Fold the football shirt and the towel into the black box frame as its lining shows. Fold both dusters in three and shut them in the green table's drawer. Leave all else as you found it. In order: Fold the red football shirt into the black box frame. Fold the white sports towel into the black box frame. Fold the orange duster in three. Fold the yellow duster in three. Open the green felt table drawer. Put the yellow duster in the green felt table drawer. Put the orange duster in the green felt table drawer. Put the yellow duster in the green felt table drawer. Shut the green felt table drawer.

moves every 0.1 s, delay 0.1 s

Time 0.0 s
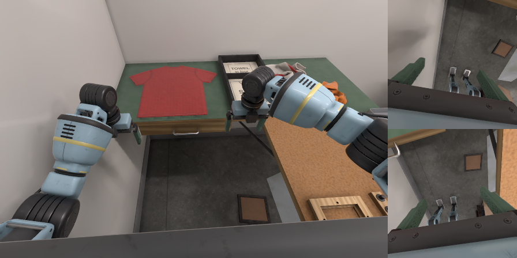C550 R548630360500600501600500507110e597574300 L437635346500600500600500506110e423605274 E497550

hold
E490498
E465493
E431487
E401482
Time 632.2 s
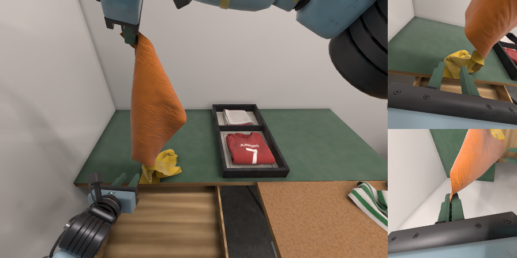C540 R468523351472577558496559419002e552509295 L452620334507538592600500493033e414627220 E500540

hold
hold
hold
hold
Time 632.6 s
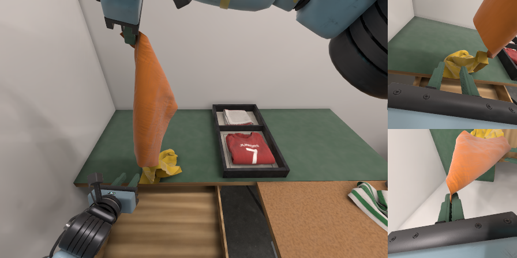C540 R468523351472577558496559419002e552509295 L452620334507538592600500493033e414627220 E500540

hold
hold
hold
hold
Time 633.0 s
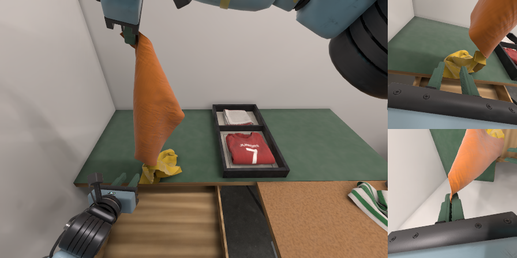C540 R468523351472577558496559419002e552509295 L452620334507538592600500493033e414627220 E500540

hold
hold
hold
hold
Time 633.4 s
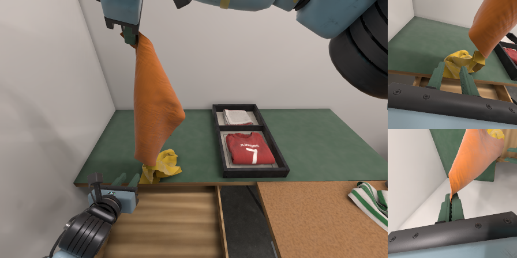C540 R468523351472577558496559419002e552509295 L452620334507538592600500493033e414627220 E500540

hold
hold
hold
hold
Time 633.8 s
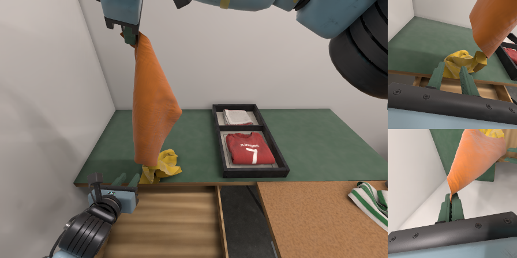C540 R468523351472577558496559419002e552509295 L452620334507538592600500493033e414627220 E500540

hold
hold
hold
hold
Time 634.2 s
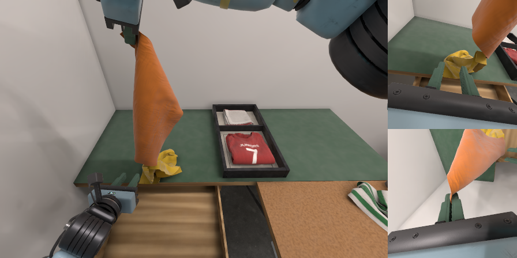C540 R468523351472577558496559419002e552509295 L452620334507538592600500493033e414627220 E500540

hold
hold
hold
hold
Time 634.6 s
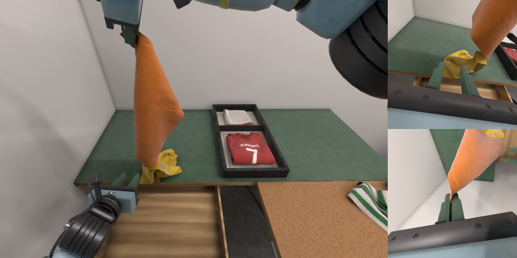C540 R468523351472577558496559419002e552509295 L452620334507538592600500493033e414627220 E500540

hold
hold
L500499500501500500500
R502500501501496498500 L498496500504501500500
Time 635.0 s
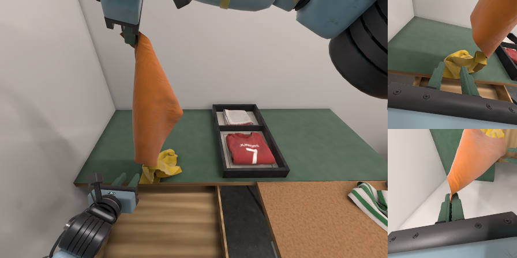C540 R468523351472577558496559419002e552509295 L452620334507538592600500493033e414627220 E500540

R504500501503492495500 L496492499508502499503
R504501501503491494500 L496490498510503498500
R504501502503491494500 L495489498510503498500
R504500502503490494500 L495490499510502499500
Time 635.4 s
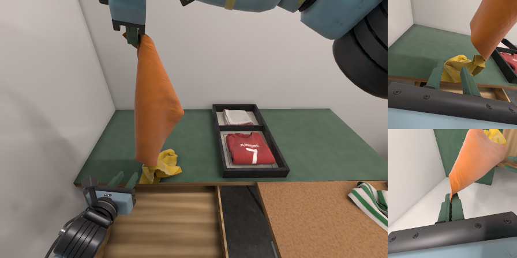C540 R470523351472577558508562422002e553509296 L451617334510528595600499490036e411626216 E500540

R504500502503490493500 L495490499511502499500
R504501502503490493500 L495490498511503498500
R503501501503490493500e503497499 L494490498510503498500
R503501501503490494500 L495490499510502499500
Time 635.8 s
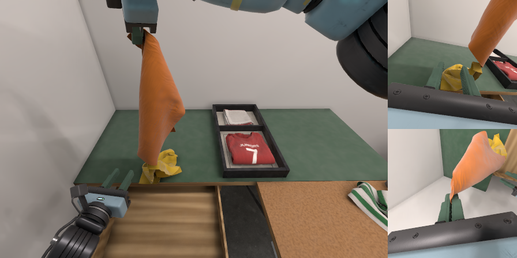C540 R472524352471577557527564428002e555509296 L448612333514511598599499486036e410625210 E500540

R504500502504491494500 L495490498510502499500
R505502503503491493500 L496491498510503499500
R504500502503491493500 L495490498510502499500
R503500501503490494500 L496494499506501499500
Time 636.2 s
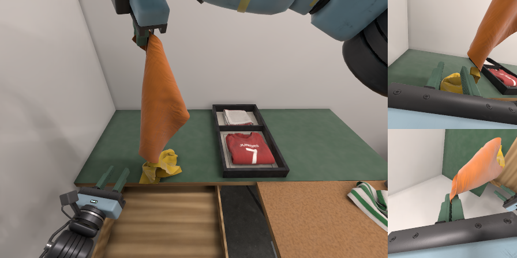C540 R473524353470577556542564435002e557509297 L446609332518498598598500482036e411625207 E500540

R504501501503490494500
R504501502503490493500
R504501502503490493500
R504500502503491494500
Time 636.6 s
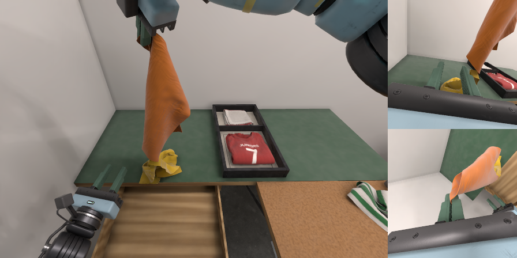C540 R475524354470577555559561447002e559510297 L445607332518492598598500481036e412625206 E500540

R504500501503491494500
R504500501503490493500
R504500501503491494500
R502500501502495497500
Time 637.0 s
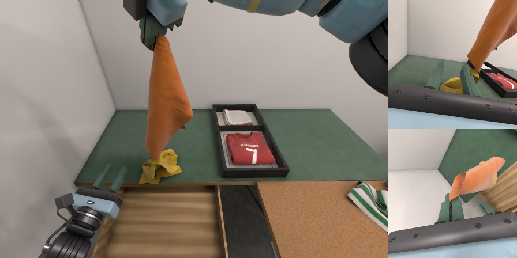C540 R477525355469578555571557459002e560511298 L445607332518492598598500482036e412625206 E500540

R500500500501498499500
hold
R500500500
hold
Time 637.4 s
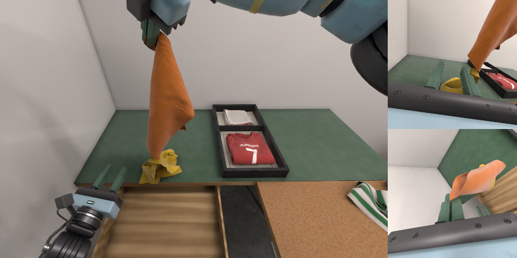C540 R477525355469578555573556462002e560511298 L445607332518492598598500482036e412625206 E500540

hold
hold
hold
hold
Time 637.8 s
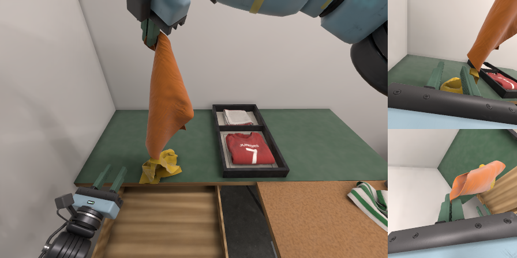C540 R477525355469578555573556462002e560511298 L445607332518492598598500482036e412625206 E500540

hold
hold
hold
hold
hold
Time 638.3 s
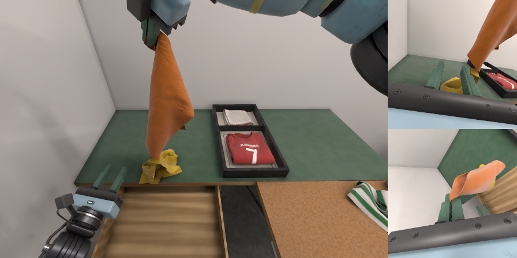C540 R477525355469578555573556462002e560511298 L445607332518492598598500482036e412625206 E500540

hold
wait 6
R507500498
R513500496
R517500496e517498500
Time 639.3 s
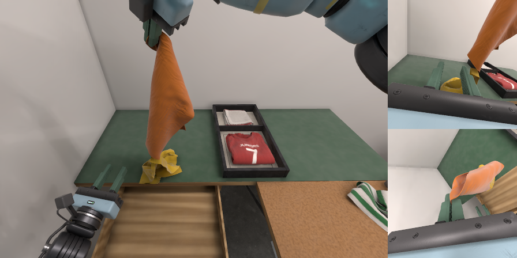C540 R480525354469578555573556462002e564511298 L445607332518492598598500482036e412625206 E500540

R517500496e518498499
R516500496e517499499
R515499496 L500499500501500500500
R515500496
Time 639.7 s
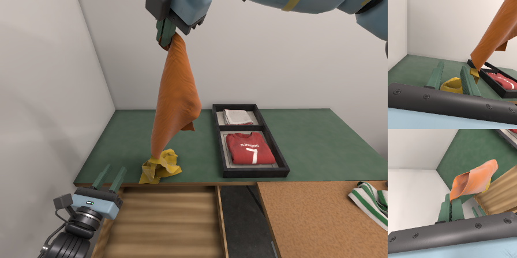C540 R486524352469577555573556462002e570510297 L445606332518492598598500481036e412625206 E500540

R515501496
R509499498
hold
hold
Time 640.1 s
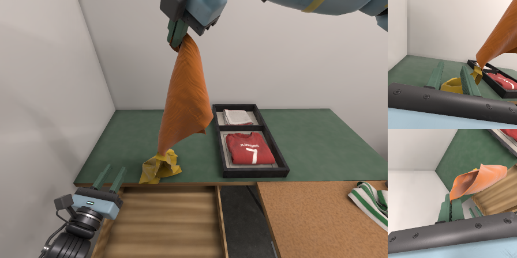C540 R491524351469578555573556462002e575510297 L445607332518492598598500482036e412625206 E500540

hold
hold
hold
hold
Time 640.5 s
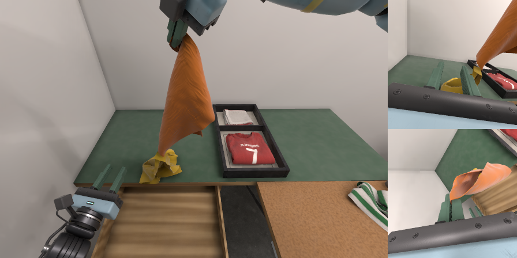C540 R491524351469578555573556462002e575510297 L445607332518492598598500482036e413625206 E500540

R500500499
hold
hold
hold
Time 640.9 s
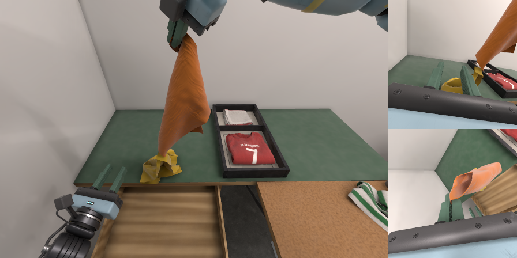C540 R491524351469578555573556462002e575510297 L445607332518492598598500482036e413625206 E500540

hold
hold
L500499500
L500496503502501500500
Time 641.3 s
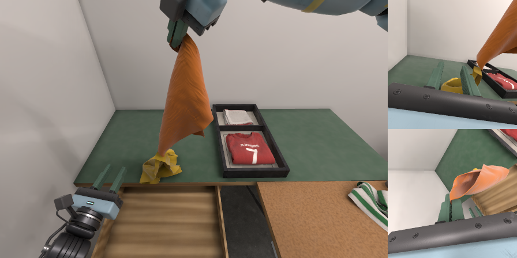C540 R491524351469578555573556462002e575510297 L445607332518492598598500482036e413625206 E500540

L499491507505501499500
L498486510507501498500e501502511
L499481513510503498500e500502516
L500477516512505498500e502503521
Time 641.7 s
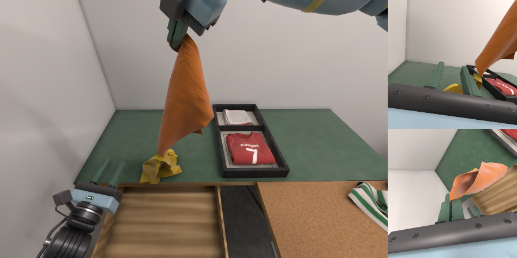C540 R491524351469578555573556462002e575510297 L445601336521481596598500479036e413626211 E500540

L501474518513506497500
L503471518514508498500e504503528
L506471517514511499500e505502531
L510473517513514501500e506501534
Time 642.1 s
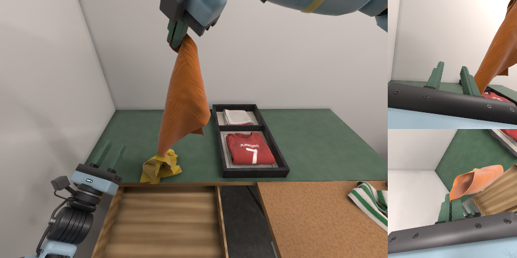C540 R491524351469578555573556462002e575510297 L446589344532461587594503467036e414627222 E500540

L513475517511516502500e506499537
L515480517508518503500e506497538
L516485517505519505500e505495539
L516491516501519506500e505493538
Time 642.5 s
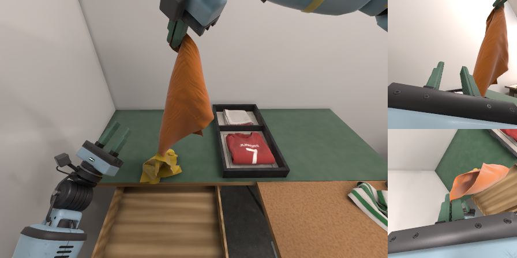C540 R491524351469578555573556462002e575510297 L453580351554453570582513445036e417626239 E500540

L516496516497519508500e505490537
R500499500 L515500515494518509500e505488536
L513503514491517509500e505487535
L511506513489516509500e505487532
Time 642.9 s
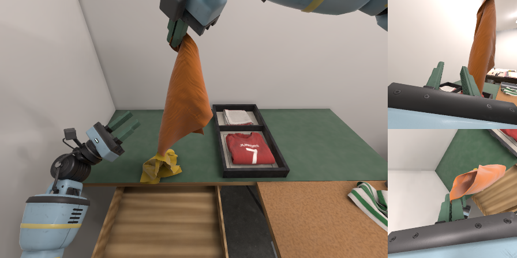C540 R491524351469578555573556462002e575510297 L459580358577466554562516423036e419621255 E500540

L508507512488513508500e504487529
L506507510487511508500e503487525
L504507508488509507500e503488521
L503506506489507506500e503489518
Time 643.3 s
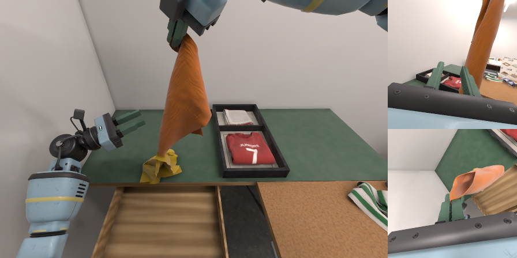C540 R491524351469578555573556462002e575510297 L462583363588485544545507411036e421616266 E500540

L502506504491506505500e502491513
L500503503494504504500e501493510
L500502502496502502500
hold
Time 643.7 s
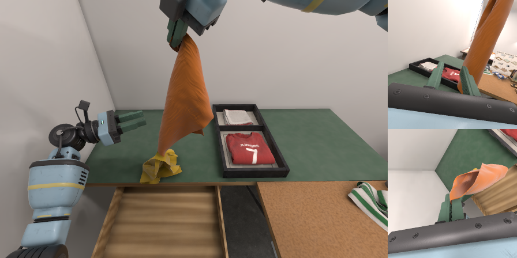C540 R491524351469578555573556462002e575510297 L462584364592494539540501408036e422613270 E500540

hold
hold
hold
hold
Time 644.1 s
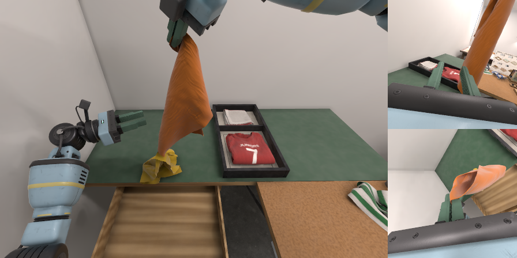C540 R491524351469578555573556462002e575510297 L462584364592494539539500408036e422613270 E500540

hold
hold
hold
hold
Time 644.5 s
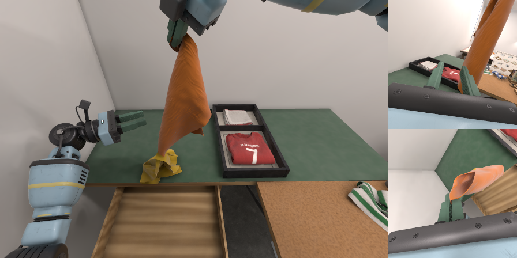C540 R491524351469578555573556462002e575510297 L462584364592494539539500408036e422613270 E500540

R500490500501500500500 L499496496
R501481501502499501500 L499492492501499499500
R501476501502499502500 L499490491501498499500
R502477501502500502500 L500491491
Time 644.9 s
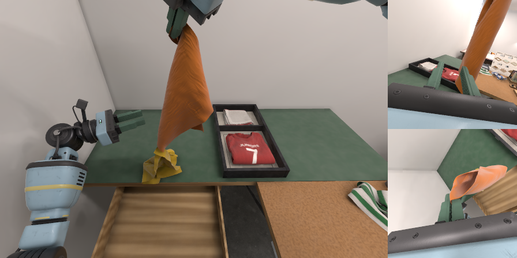C540 R491517351467576556573558463002e575508296 L462582361591493541541500409036e421614268 E500540

R501477501502500501500 L499491492501499499500
R501478502502500501500 L499492492501499498500
R501477502503500501500 L499491492
R501476501503500502500e498489493 L499490491501499499500
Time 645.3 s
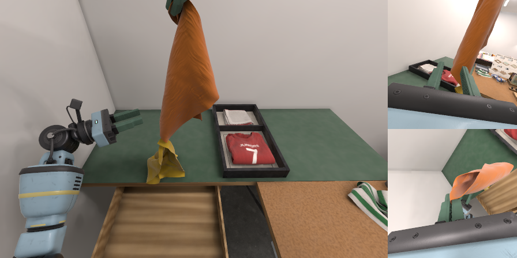C540 R492507352466574558572561465002e573505294 L462578358590491542542500409036e421616266 E500540

R501477501502500502500 L499491491501498499500
R501478501502500501500 L499491491
R502478499502500501500 L499490492501499498500e503502496
R504479497502500502500 L499491492e504503495
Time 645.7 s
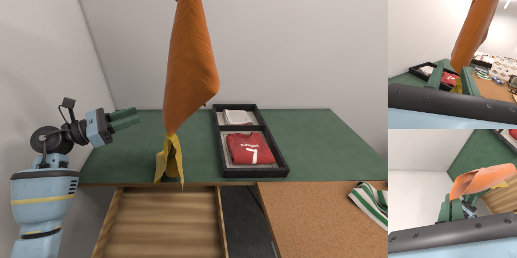C540 R492497352464571560570563467002e571500291 L461574354589489544544501410036e421617263 E500540

R505480496503500502500 L501491489501499499500e502504494
R505480496 L501490487500499499500e500505493
R504478495502500501500 L501488486501499498500
R504479495502500502500 L500488486501499498500
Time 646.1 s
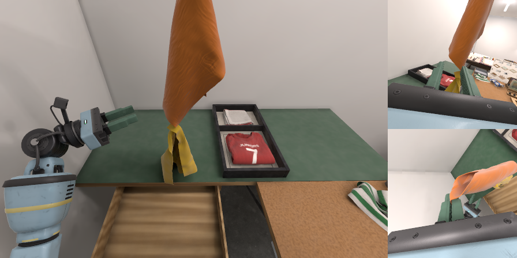C540 R494488350463568563569566469002e571497289 L461569349588487545546501411036e421619261 E500540

R505480496503500502500 L500488486501498499500
R505480496 L501488486501498499500
R505479496502499501500 L502489486
R504480495502499501500 L501488486501499498500
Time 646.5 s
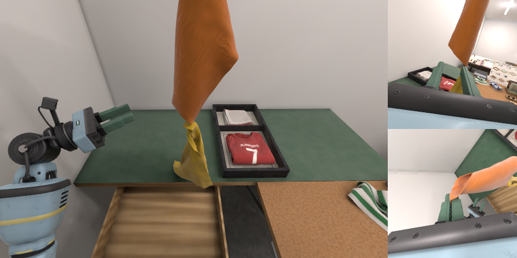C540 R496479348461565565567568472002e570494286 L462564343587485547548501412036e421621257 E500540

R504485493501500501500 L500488486
R504489490 L501488486501499498500
R505490488 L501488486
R505492489 L501488486500499499500
